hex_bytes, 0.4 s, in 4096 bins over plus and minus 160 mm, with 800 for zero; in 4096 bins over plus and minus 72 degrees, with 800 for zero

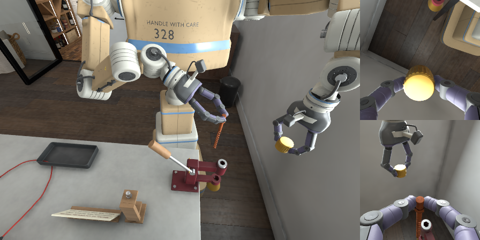R 126 291 319, 81 42 -41, -45 -1 -90, 6, tips 0 -12 145, 0 11 146. L 331 375 295, 0 100 0, -45 0 89, 31, tips 0 23 145, 0 -24 146. Base. Camera 619, 3 70 71, 100 -4 0

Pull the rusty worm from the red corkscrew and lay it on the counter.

4E97E854F904780768FFF8008008008008008008088067FD800800800DF7800800800800800800800800800
